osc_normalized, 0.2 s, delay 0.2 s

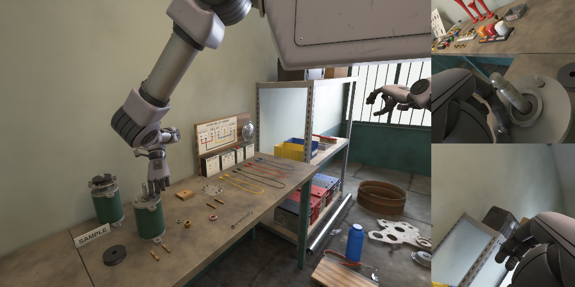R 544 -221 428, 71 29 -65, 60 24 76, 36, tips 15 22 124, 23 73 126, 5 73 125, -11 40 66, -27 38 59. L 215 556 152, 0 0 -100, 89 46 0, 0, tips 15 -35 109, 22 -56 110, 5 -44 64, -12 -42 57, -28 -39 51. Base. Camera -386 118 556, 91 29 -29, 29 -96 -6

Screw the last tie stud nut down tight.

[0.000, 0.000, 0.000, 0.000, 0.000, 0.000, 0.24, 0.000, 0.000, 0.000, 0.000, 0.000, 0.000, 0.000, 0.000, 0.000, 0.000, 0.000, 0.000, 0.000, 0.000, 0.000, 0.000, 0.000, 0.000, 0.000, 0.000, 0.000, 0.90, 0.000, 0.000, 0.000, 0.000, 0.000, 0.000, 0.000, 0.006, 0.032, 0.000, 0.013, 0.034, 0.001, 0.009, 0.023, 0.000, 0.000, 0.000]
